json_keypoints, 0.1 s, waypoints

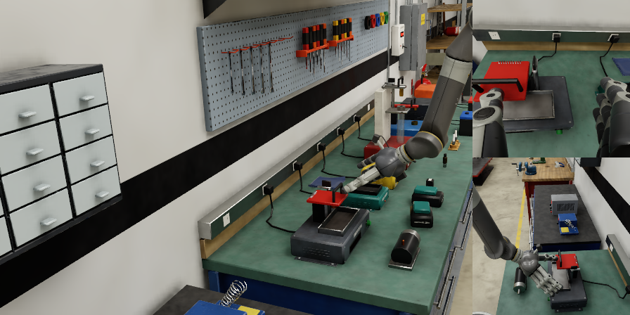R 0 -652 201, -7 -82 -56, -100 8 0, 152, tips 0 -93 176, 30 90 178, 0 90 178, -30 90 178. Camera 1620 -182 813, -83 -48 -29, -48 87 -7
{"arm": {"points": [8.0, -553.0, 268.8, 85.9, -658.7, 201.2, -85.8, -644.9, 201.2], "thumb": [0.0, -92.9, 176.0], "index": [30.3, 90.2, 178.2], "middle": [0.0, 90.2, 178.2], "ring": [-30.3, 90.2, 178.2]}}

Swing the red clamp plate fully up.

{"arm": {"points": [8.9, -563.8, 265.5, 85.9, -668.5, 195.1, -85.7, -652.8, 195.2], "thumb": [0.0, -92.3, 176.1], "index": [30.3, 90.1, 178.2], "middle": [0.0, 90.1, 178.2], "ring": [-30.3, 90.1, 178.2]}}
